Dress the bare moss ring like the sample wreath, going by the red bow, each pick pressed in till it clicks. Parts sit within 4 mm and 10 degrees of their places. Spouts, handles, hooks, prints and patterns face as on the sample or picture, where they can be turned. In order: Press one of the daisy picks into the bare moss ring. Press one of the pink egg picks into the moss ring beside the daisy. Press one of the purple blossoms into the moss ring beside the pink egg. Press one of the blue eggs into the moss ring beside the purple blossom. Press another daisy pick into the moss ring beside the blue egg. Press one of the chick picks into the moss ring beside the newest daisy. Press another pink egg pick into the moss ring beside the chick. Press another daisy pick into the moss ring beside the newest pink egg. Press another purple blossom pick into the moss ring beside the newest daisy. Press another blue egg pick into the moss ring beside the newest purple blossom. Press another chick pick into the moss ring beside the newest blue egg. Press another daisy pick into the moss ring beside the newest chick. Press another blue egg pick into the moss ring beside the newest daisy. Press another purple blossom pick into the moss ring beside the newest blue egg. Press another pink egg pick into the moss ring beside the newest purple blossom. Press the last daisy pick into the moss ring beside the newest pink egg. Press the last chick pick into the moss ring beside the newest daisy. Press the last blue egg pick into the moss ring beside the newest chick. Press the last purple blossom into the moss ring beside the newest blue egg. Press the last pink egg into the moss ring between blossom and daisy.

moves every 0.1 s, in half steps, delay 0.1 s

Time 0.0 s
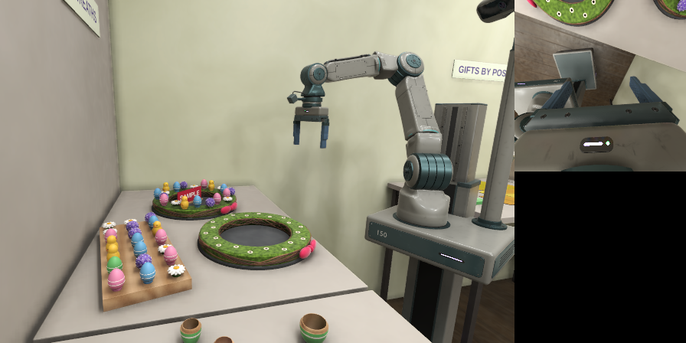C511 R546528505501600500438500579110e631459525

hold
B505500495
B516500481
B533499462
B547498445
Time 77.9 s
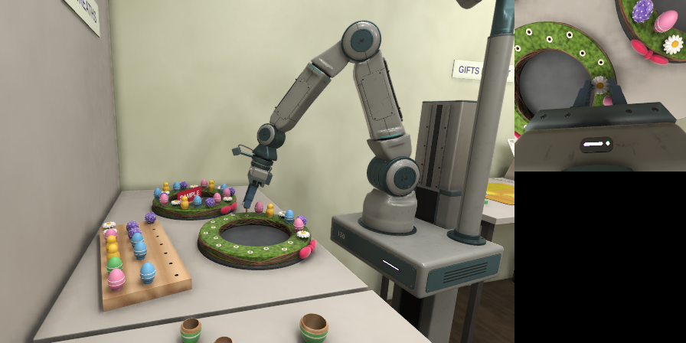C511 R494574479469595498493500600033e567453461

R500522502e482508495
R500514500e488506499
Re496502500
hold
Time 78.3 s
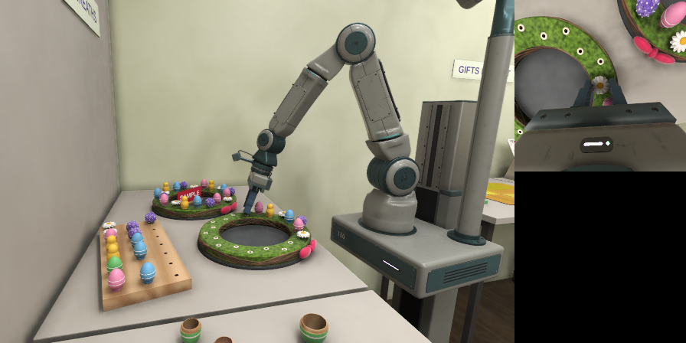C511 R494579479469595498493500600033e564454461

hold
R500510500
R500522500
R500528500
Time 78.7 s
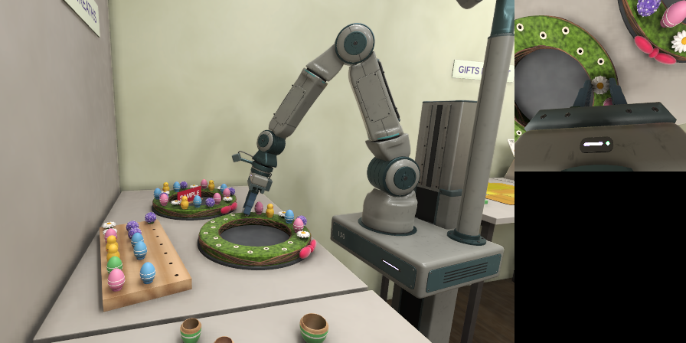C511 R494580479469595498493500600033e562455462

R500528500
R500528500
hold
hold
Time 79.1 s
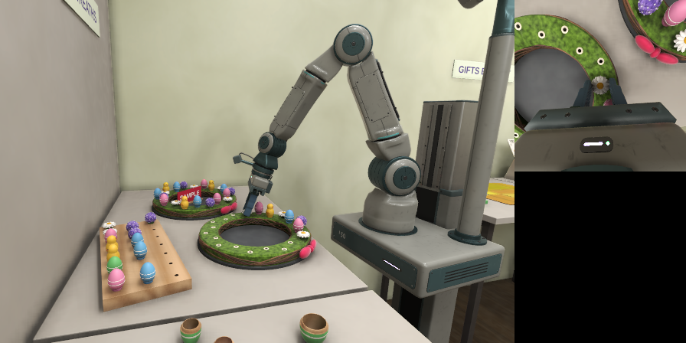C511 R494580479467595498493500600033e562455463

R500512500
R500498500
R500494500
hold
hold
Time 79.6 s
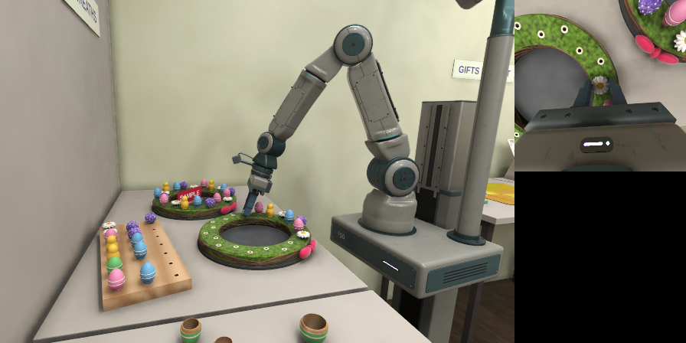C511 R494580479469595498493500600033e562455462

R500494502500500498511
hold
R502496500
hold
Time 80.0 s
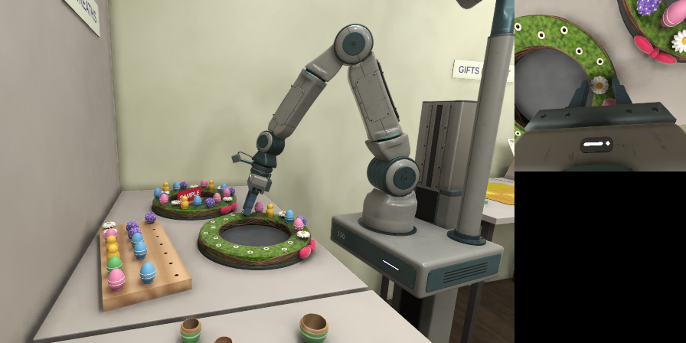C511 R494579479470595498493500600044e562455461

R500498500
R500478500
R500454500
R496442498
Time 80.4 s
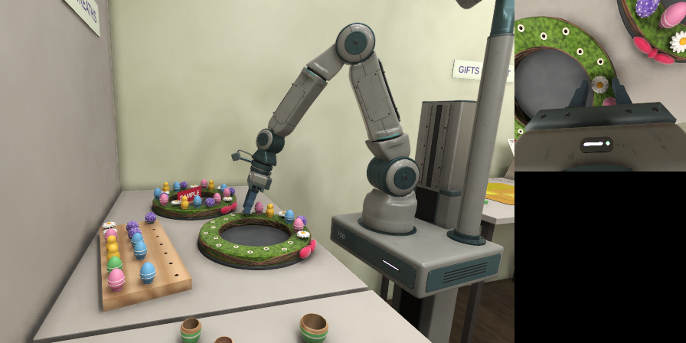C511 R493575479470595498493500600044e566453460

R488446497
R463468491500498500500
R441488487500494500500
R418500482500494500500
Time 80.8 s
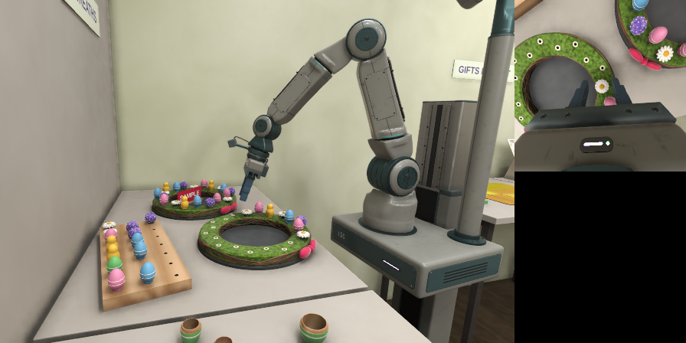C511 R489568477470595497492500600044e569452459

R404502479500494500500
R398500476500494502500
R396502476500492502500
R398500476500492500500
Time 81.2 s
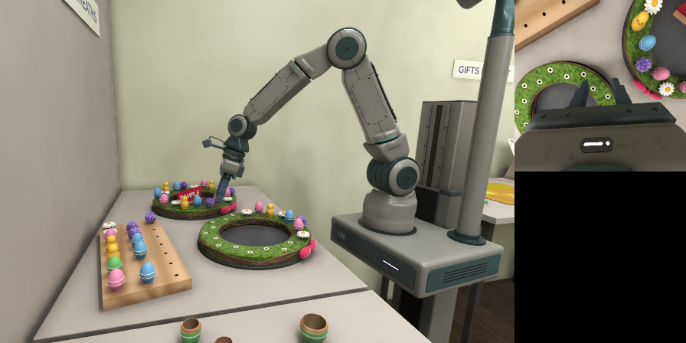C511 R469568474470595496488500599044e556458456

R398500476500494500500
R398500476500494502500
R398500478500494502500
R398500478500492502500
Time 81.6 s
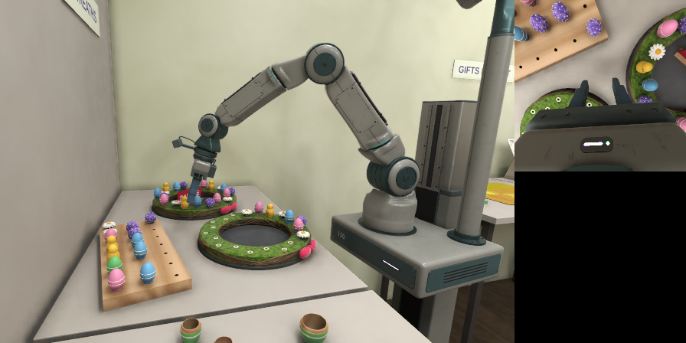C511 R448568469470595495483500599044e542468453

R400502478500492500500
R408508479500494500500
R418514482498496502500
R441518487498496502500
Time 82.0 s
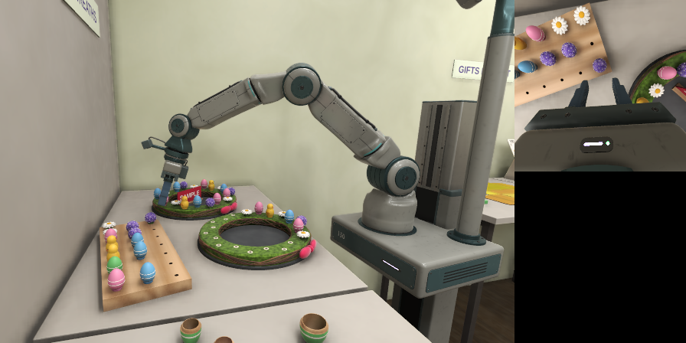C511 R426569464471595493478500598044e525485453

R463518493
R484510495
R494504498500500502500
hold
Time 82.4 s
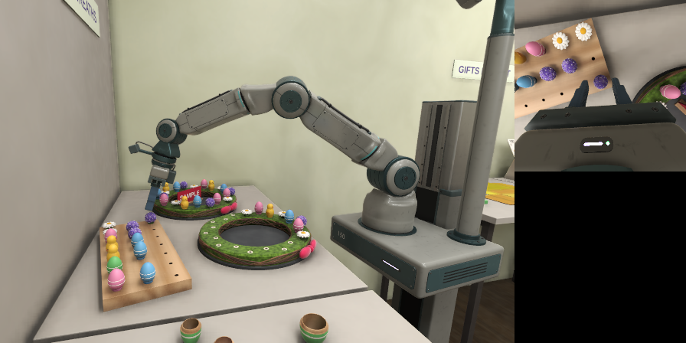C511 R421572463471595493477500597044e522490453

hold
R500526500e493510492
R500552502
R500558500
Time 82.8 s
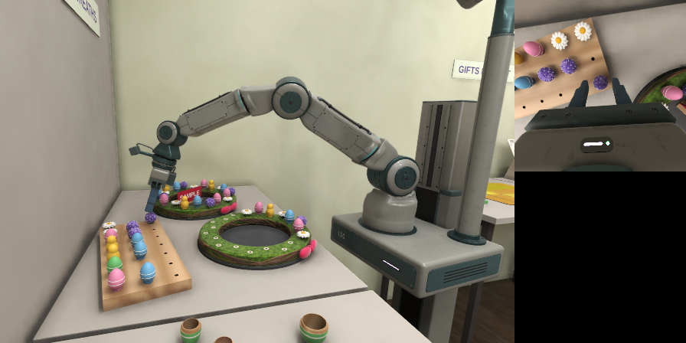C511 R422577463470595493477500597044e520492452

R500538502
R502518500
hold
hold
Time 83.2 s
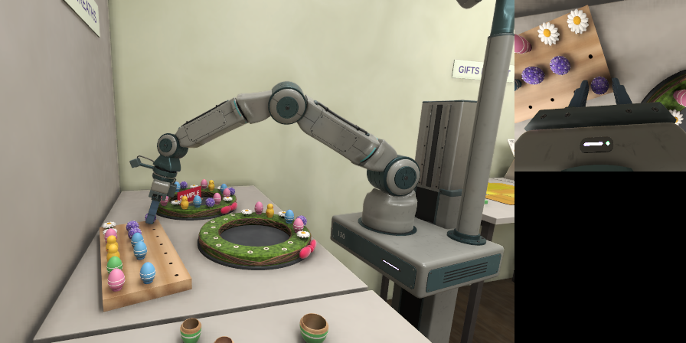C511 R421582463470595493477500597044e519493452

R500500500500500500472
hold
hold
hold
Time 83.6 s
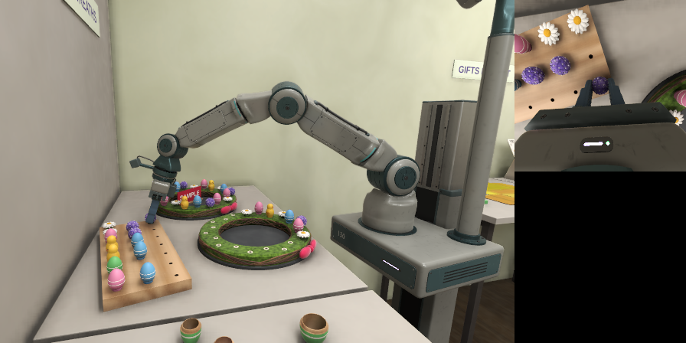C511 R421582463470595493477500597028e519494452

R500496500
R500478500
R502454502
R512428503
R527416506
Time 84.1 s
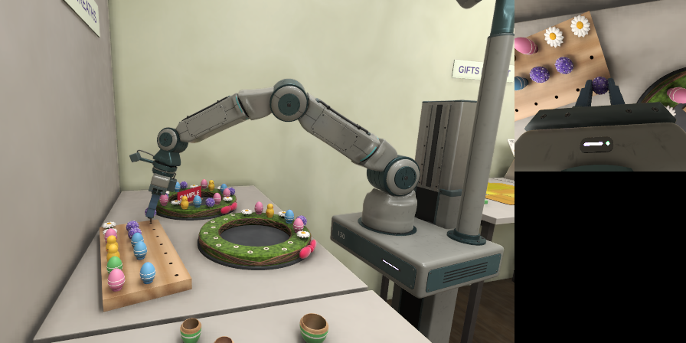C511 R422574464470595493477500597028e522490453

R553422514
R580444522
R600470526
R609490528
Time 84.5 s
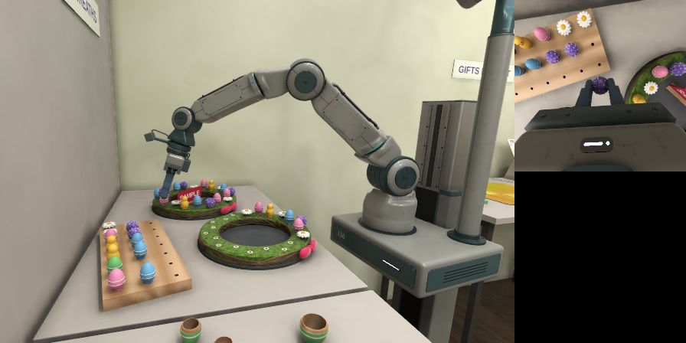C511 R434562467470595493477500597028e531478453

R613500529
R613500531e575442510
R613500531
R611500529
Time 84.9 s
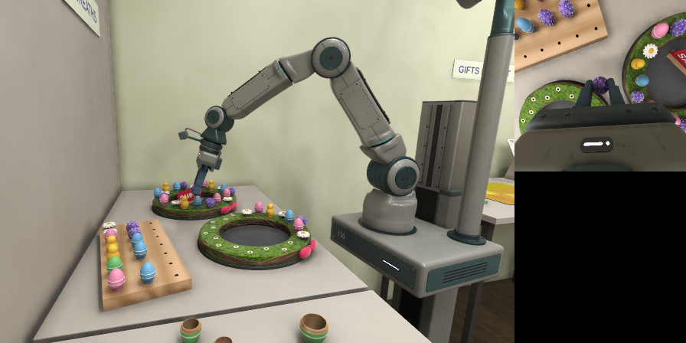C511 R457562472469595493477500597028e547464456

R605506528
R594516527
R570536519
R545550512
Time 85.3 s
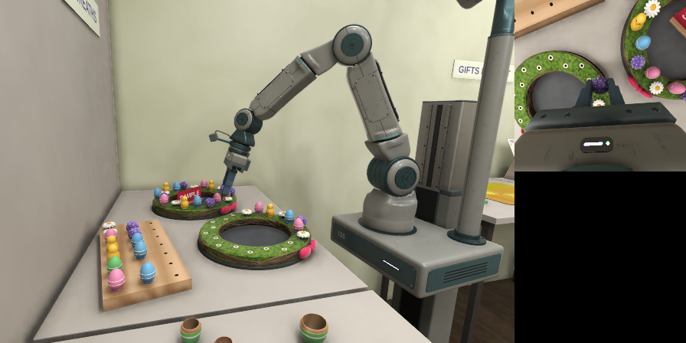C511 R478564478470595493477500597028e561455460

R523550508
R510538503
R504520500
hold
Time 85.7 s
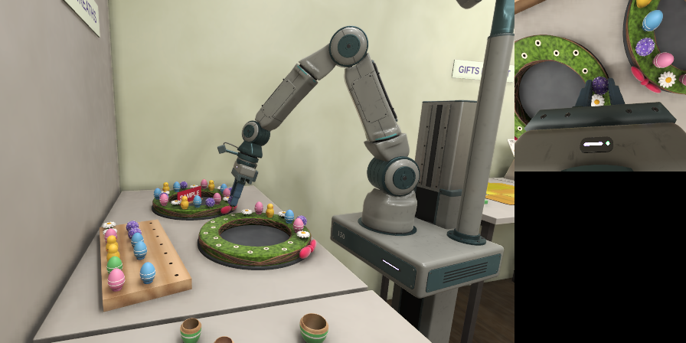C511 R482573479470595493477500597028e560456462

hold
hold
R498508500
R498516502
R498522502
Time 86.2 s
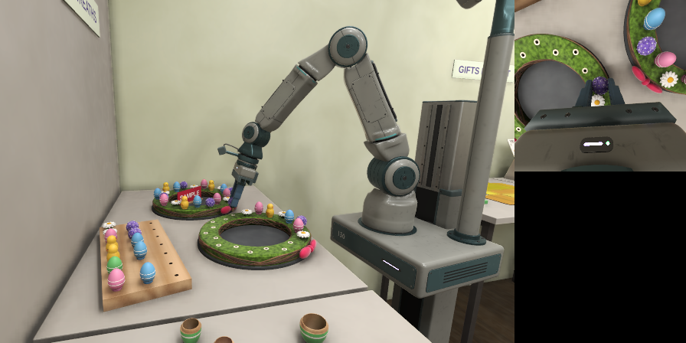C511 R482574479470595492476500597028e558457462

R500522500
R500514500
R500508500
hold
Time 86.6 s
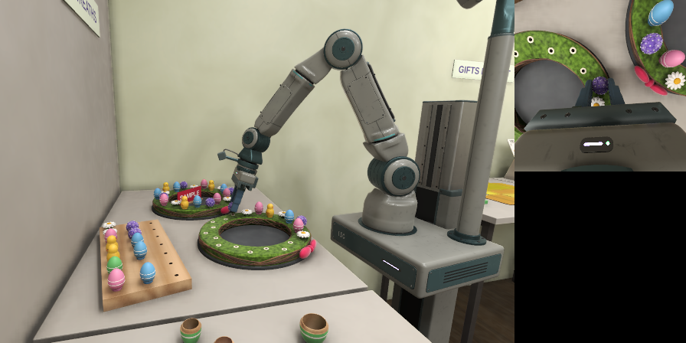C511 R482578479470595492477500597028e556458463

hold
R500510500
R500522500
R500530500
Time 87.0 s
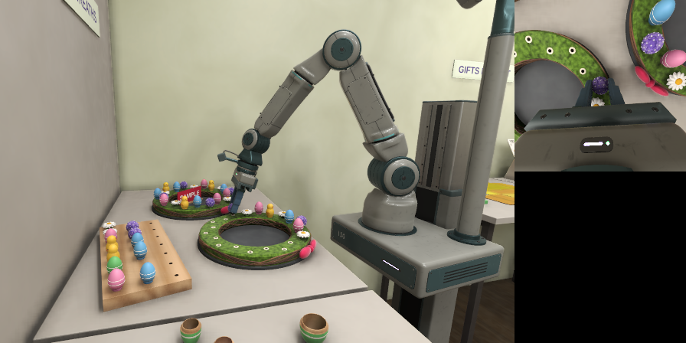C511 R482579479470595493477500597028e556458463

R500528500
R498530502
hold
hold
R498514500
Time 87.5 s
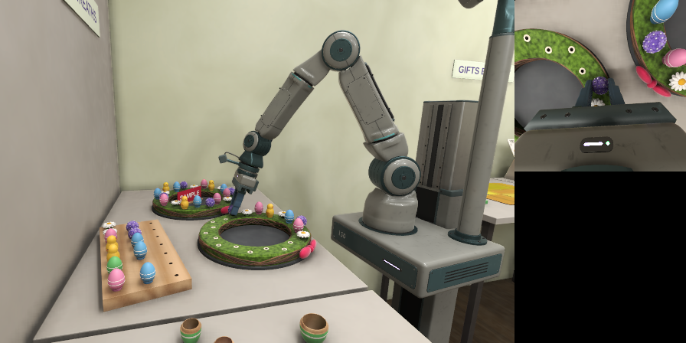C511 R483580479469595492476500597028e555458465

R500498500
R500494500
hold
hold
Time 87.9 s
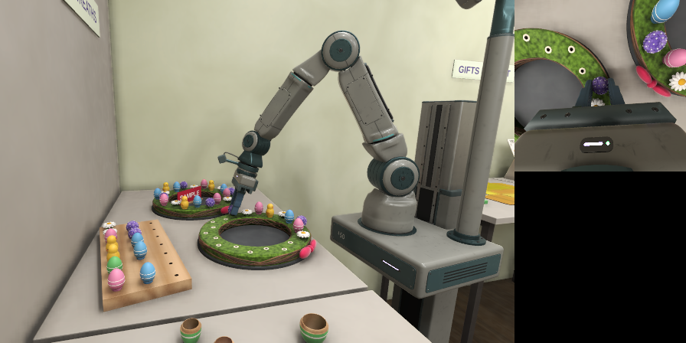C511 R483580479470595493476500597028e555458464

R500494502500500498512
hold
R500494500
R500478498500500500500
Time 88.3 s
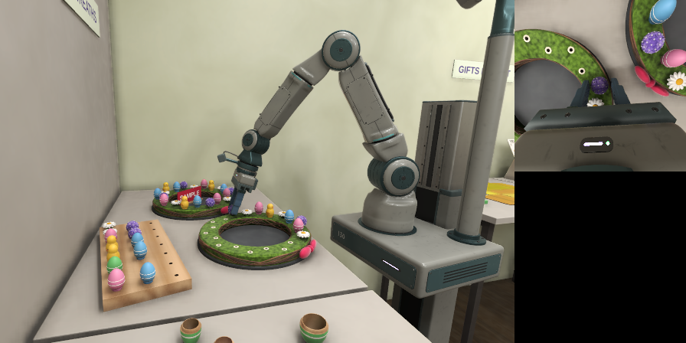C511 R483579479471595493476500597040e555458463

R500456498
R498444496
R489448489500498500500
R474468470500496500500
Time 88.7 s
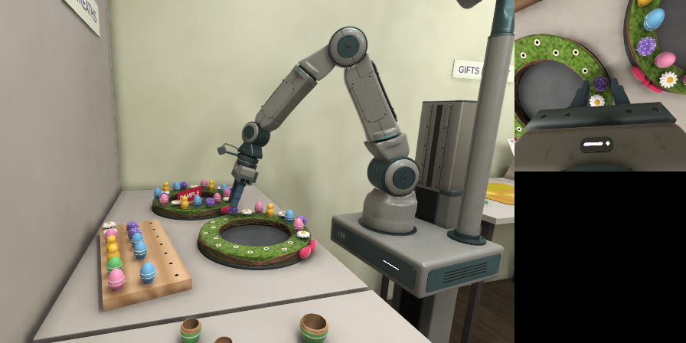C511 R482572479470595493476500597040e560456462

R456488451500494500500
R439502433500490500500
R428502421500490500500e455528459
R423500416500490500500
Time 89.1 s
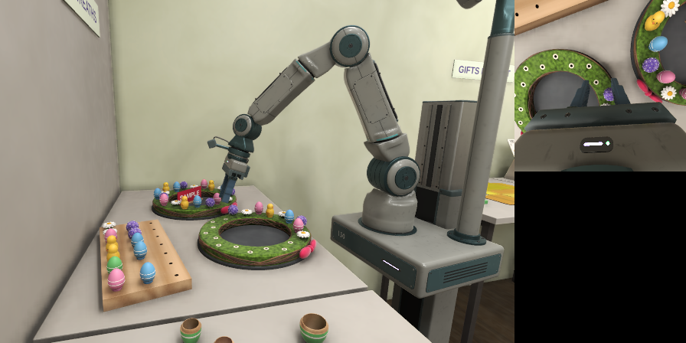C511 R474568470471595491472500596040e558457458

R423500416500490500500
R423500418500490500500
R423500418500488500500
R423500414500488502500
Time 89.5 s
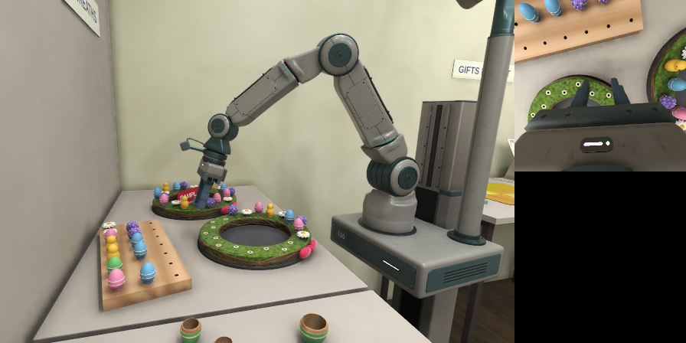C511 R458568453472595490465500594040e548464449

R423502416500490502500
R423500418498490502500
R425502420498490500500
R430506425500490500500
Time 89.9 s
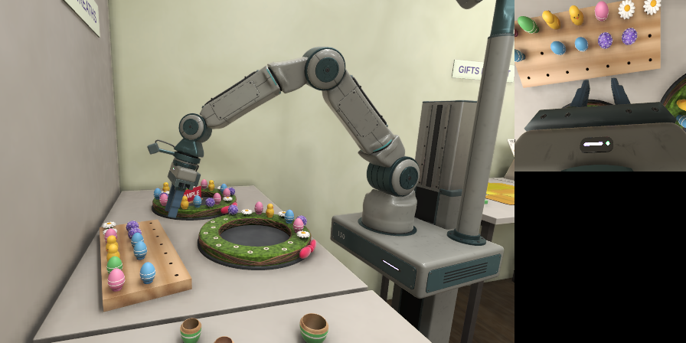C511 R440568434473595487457500590040e535477441

R440514432500492502500
R456518451500494502500
R474520472
R487512489500498500500
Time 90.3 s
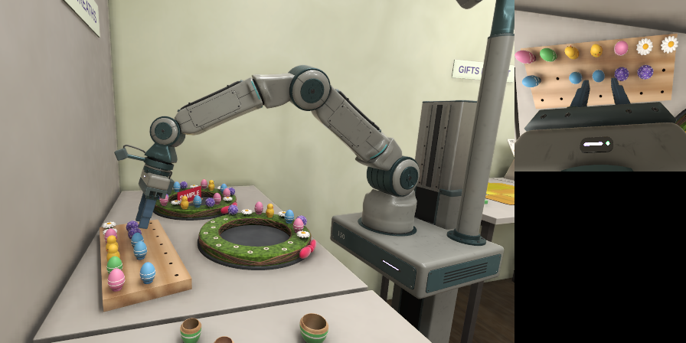C511 R430570422473595486453500588040e528486437

R496504496
hold
hold
R500526500
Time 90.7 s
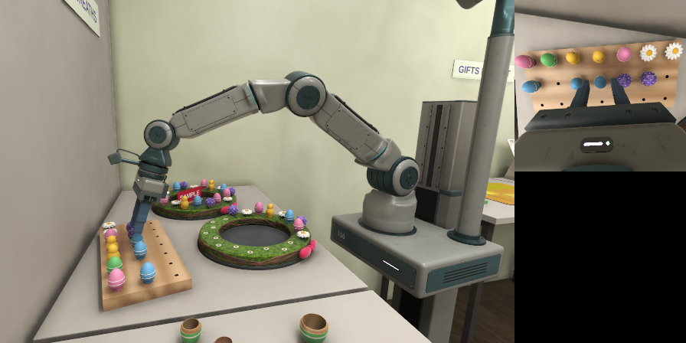C511 R428572421474595486452500588040e527488436

R500550500
R500556500
R500540500
R502518500
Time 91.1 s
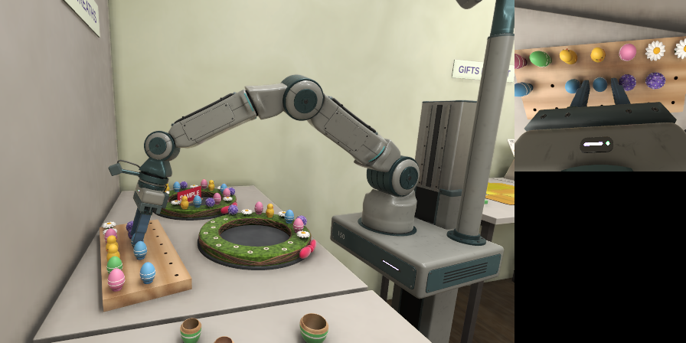C511 R428579421474595486452500588040e525491436

hold
R500500500
R500500500498500500474
Re502500494
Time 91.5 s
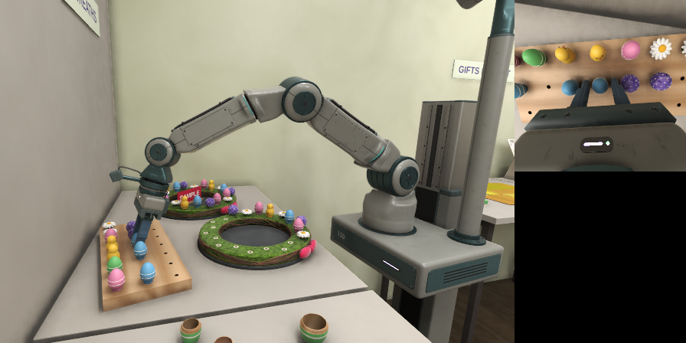C511 R428582421473595486452500588040e524492436

hold
hold
R500496502
R498478502
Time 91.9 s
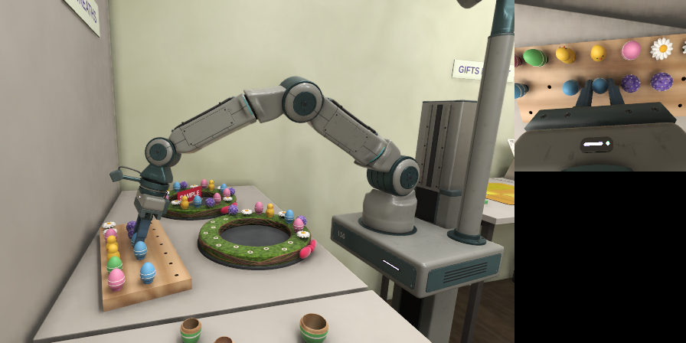C511 R428582421473595485452500588027e525492435

R500454502
R509428507
R520414519
R537424537
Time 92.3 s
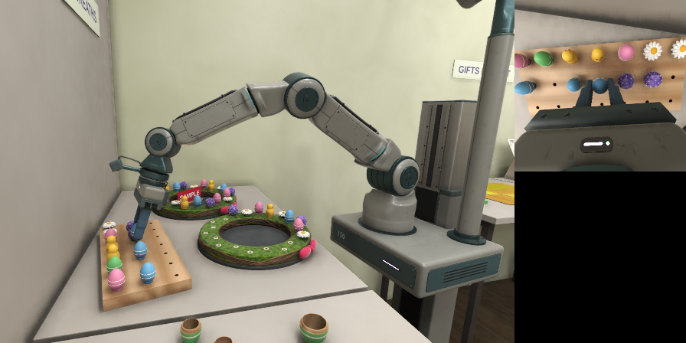C511 R429571422473595485452500588027e529485437

R554444554502500500500
R567470567
R574488572
R576500574
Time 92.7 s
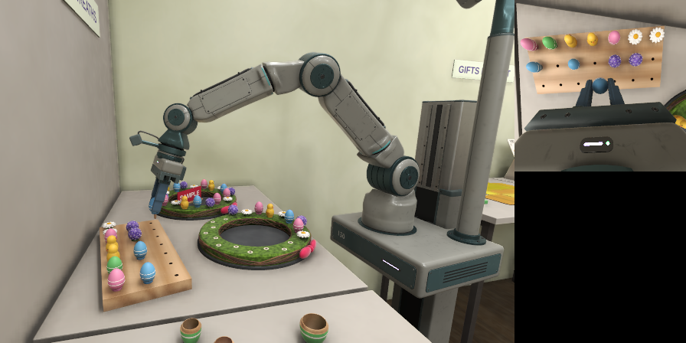C511 R438561431473595486452499588027e537475441

R576500574
R576500576
R576500576
R576500576
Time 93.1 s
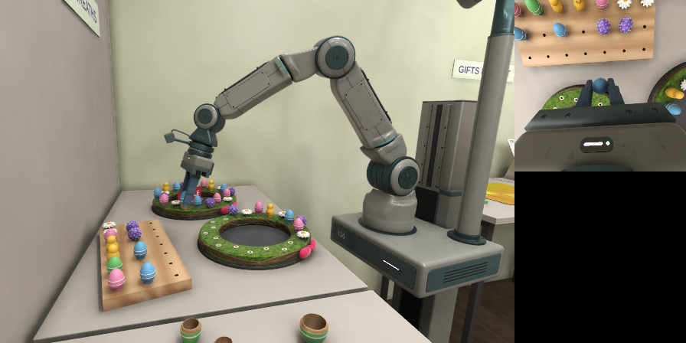C511 R454561446473595486452500588027e547464449

R576500574
R572506571
R563516563
R548536546
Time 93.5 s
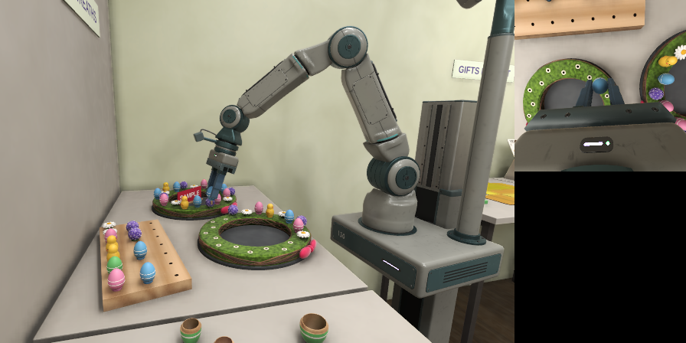C511 R470562461473595485452500588027e558457457

R531550532e491506509
R515550517
R507538508
R502520502
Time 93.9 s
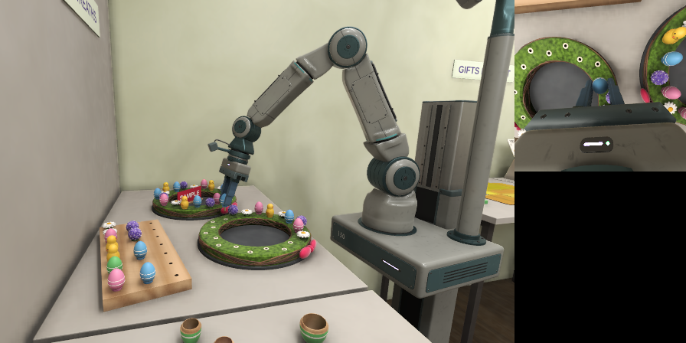C511 R477570469473595485452500588027e557457460

hold
hold
hold
R502506500
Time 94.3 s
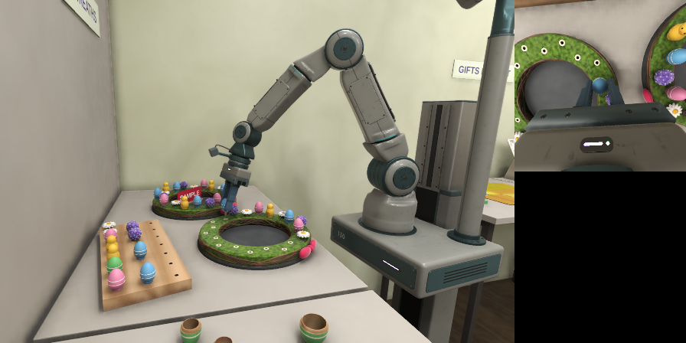C511 R477573469473595486452500588027e556458461

R502514502
R502522502
R500522500
R500514500
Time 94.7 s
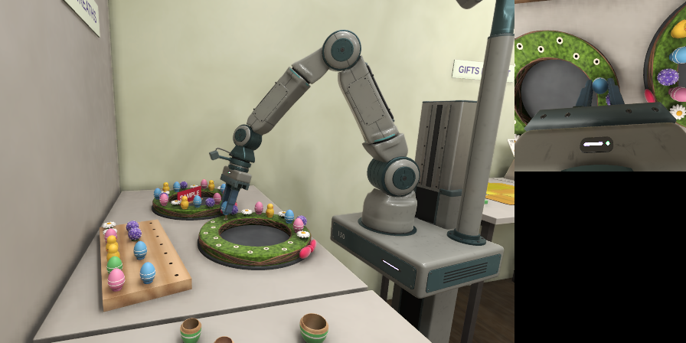C511 R478576469473595486452500588027e555459461

hold
hold
R500510500
R500522500
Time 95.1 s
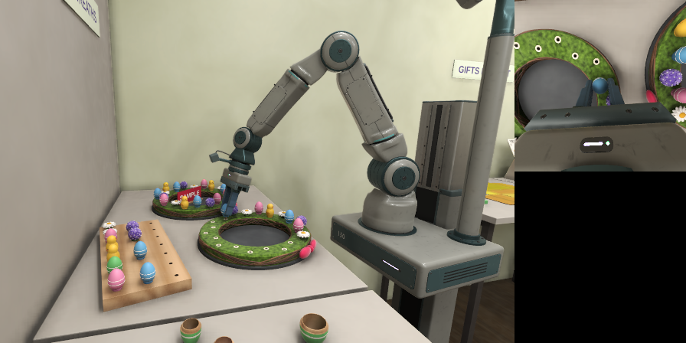C511 R478577469473595486452500588027e554459462

R500530500
R500528500
R502528502
hold
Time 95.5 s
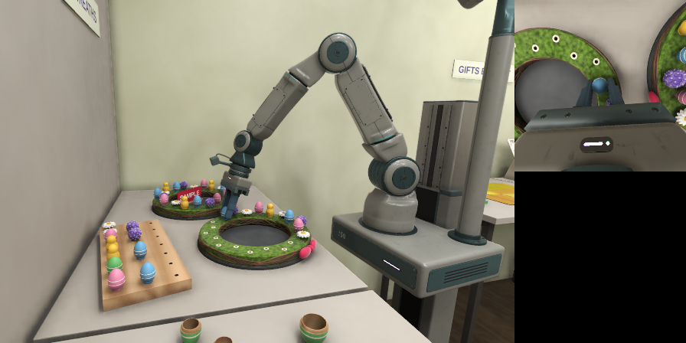C511 R478580469472595485452500588027e552460463

hold
R502512500
R502498500
R502496500502500496500
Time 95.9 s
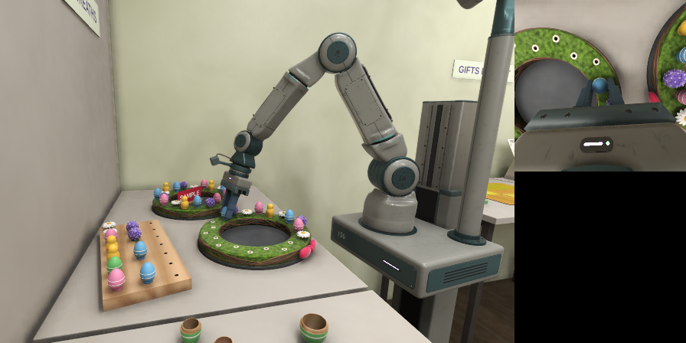C511 R478580469472595485452500588027e552460463

R502494500
hold
hold
R500494502500500500511
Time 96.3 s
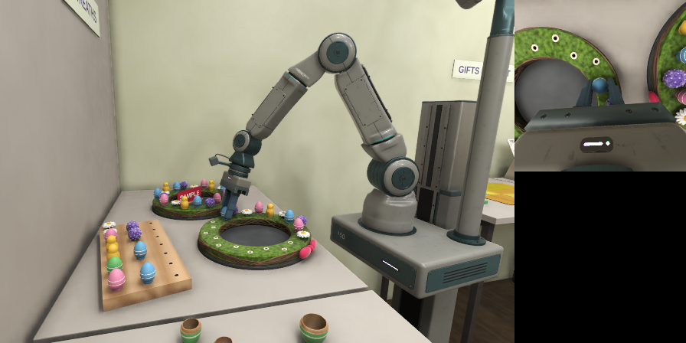C511 R478580469473595486452500588027e552460462

hold
hold
hold
R500488500
R500466500
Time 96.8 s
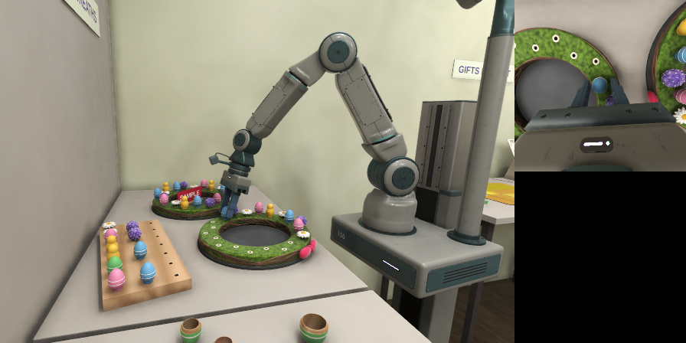C511 R478579469474595486452500588038e553460462

R498448498
R495446492
R480460481
R459480463500502500500
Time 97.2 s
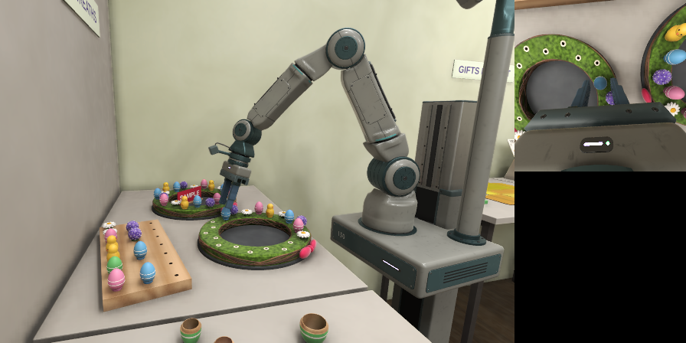C511 R477569468473595486452500588038e558457460

R437496445
R422502430500504500500
R416500422
R413500421498504500500
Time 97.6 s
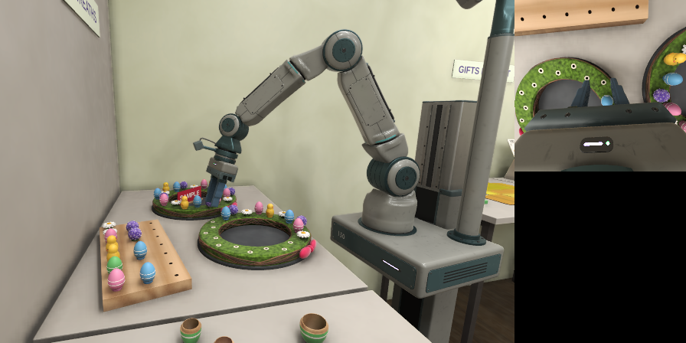C511 R466568459473595486454500589038e552461455

R411500421e446548450
R411502421500504502500
R411502421
R414500423500502502500
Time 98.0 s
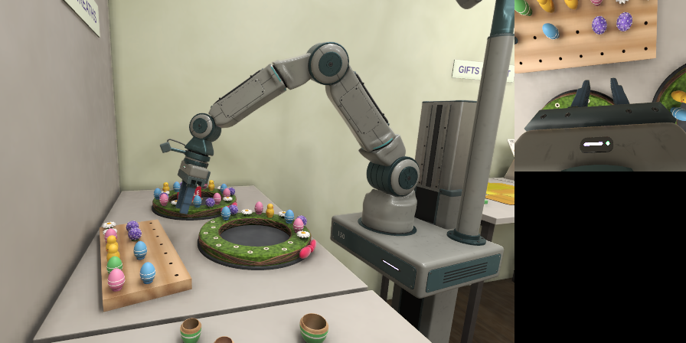C511 R445568440473595487456500590038e538473442

R412500425498504500500
R411500421
R416504424500504502500
R424510432
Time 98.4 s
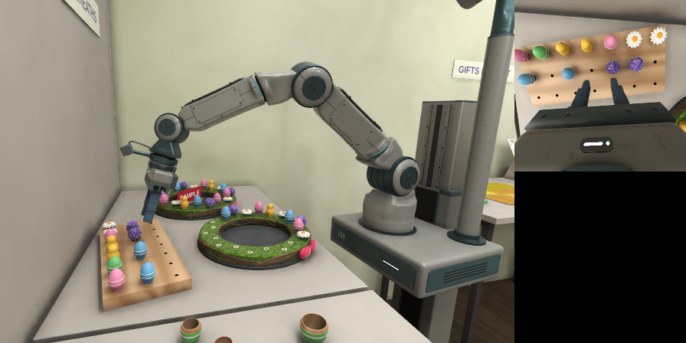C511 R429568427473595487458500591038e529485437

R440514447498502502500
R459518465
R476514482
hold
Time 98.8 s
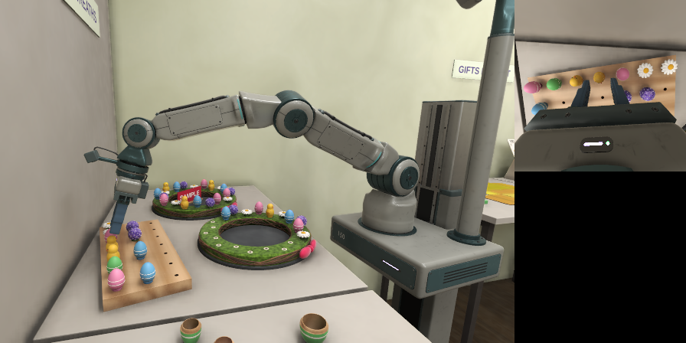C511 R417571416473595488459500591038e519502434

R498502498
hold
hold
R498526498
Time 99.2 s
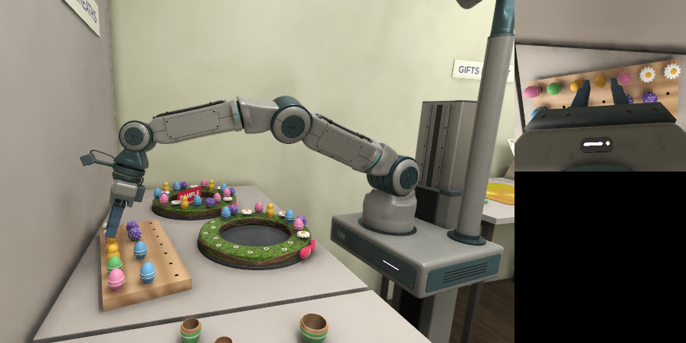C511 R415572415472595487459500591038e518504434

R498552498
R500558500
R500540502
R500516500
